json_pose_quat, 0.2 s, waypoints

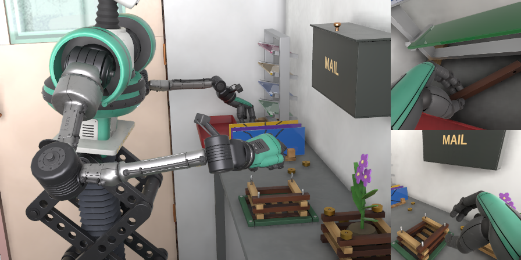R 454 -297 212, 7 70 -71, 84 34 43, 32, tips 15 23 125, 24 71 126, 6 70 125, -10 40 66, -22 39 59. L 435 613 23, 14 -14 -98, -75 -66 -1, 8, tips 15 -35 124, 24 -58 125, 6 -58 125, -10 -43 56, -22 -42 51. Base. Camera 402 -1432 641, -8 95 -29, 100 8 -4
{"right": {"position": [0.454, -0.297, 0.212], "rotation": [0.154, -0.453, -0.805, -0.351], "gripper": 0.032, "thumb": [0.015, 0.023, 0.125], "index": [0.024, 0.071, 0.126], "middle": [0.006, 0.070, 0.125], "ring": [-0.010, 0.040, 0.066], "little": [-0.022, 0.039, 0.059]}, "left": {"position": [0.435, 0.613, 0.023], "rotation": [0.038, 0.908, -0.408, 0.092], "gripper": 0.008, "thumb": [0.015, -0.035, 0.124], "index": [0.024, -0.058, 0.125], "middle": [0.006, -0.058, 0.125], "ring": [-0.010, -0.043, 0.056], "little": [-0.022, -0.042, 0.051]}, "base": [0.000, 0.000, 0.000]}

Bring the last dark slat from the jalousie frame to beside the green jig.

{"right": {"position": [0.454, -0.297, 0.213], "gripper": 0.033, "ring": [-0.010, 0.040, 0.065], "little": [-0.021, 0.039, 0.059]}, "left": {"position": [0.431, 0.610, 0.046], "rotation": [0.017, 0.884, -0.454, 0.106], "gripper": 0.000, "thumb": [0.016, -0.051, 0.118], "index": [0.022, -0.050, 0.123], "middle": [0.005, -0.051, 0.122], "ring": [-0.010, -0.043, 0.055]}}
